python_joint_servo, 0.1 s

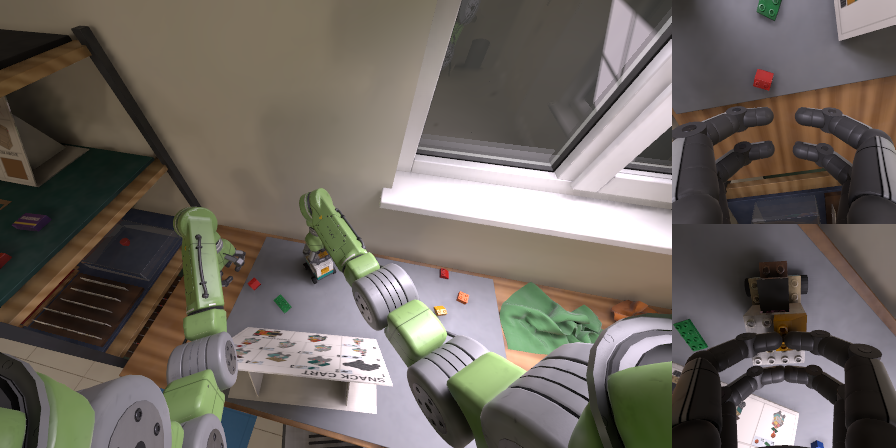R joints -25 21 42 25 144 110 -127, 555 19 132, -4 -2 -100, 44 -90 0, 1, tips 18 -9 130, 18 8 130, -18 6 130, -18 -6 130. L joints 15 -6 48 64 50 -135 8, 493 310 161, 0 0 -100, -89 46 0, 18, tips 19 17 131, 18 -17 130, -18 -17 130, -18 17 130. Torso joints 825. Base. Camera 109 -2 885, 61 -3 -79, -5 -100 0
right.servo_j([-0.430, 0.368, 0.734, 0.434, 2.516, 1.919, -2.217])
right.gripper.move(0.001)
right.move_thumb(0.018, -0.009, 0.130)
right.move_index(0.018, 0.008, 0.130)
right.move_middle(-0.018, 0.006, 0.130)
right.move_ring(-0.018, -0.006, 0.130)
left.servo_j([0.262, -0.099, 0.835, 1.116, 0.870, -2.350, 0.135])
left.gripper.move(0.018)
left.move_thumb(0.019, 0.017, 0.131)
left.move_index(0.018, -0.017, 0.130)
left.move_middle(-0.018, -0.017, 0.130)
left.move_ring(-0.018, 0.017, 0.130)
torso.move(0.825)
base.move(0.000, 0.000, 0.000)

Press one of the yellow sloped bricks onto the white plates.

right.servo_j([-0.430, 0.377, 0.724, 0.428, 2.517, 1.918, -2.216])
right.gripper.move(0.000)
right.move_thumb(0.018, -0.002, 0.126)
right.move_index(0.018, -0.002, 0.124)
right.move_middle(-0.018, -0.003, 0.125)
right.move_ring(-0.018, 0.003, 0.125)
left.servo_j([0.262, -0.096, 0.833, 1.114, 0.869, -2.348, 0.134])
left.move_thumb(0.019, 0.017, 0.130)
left.move_middle(-0.018, -0.016, 0.130)
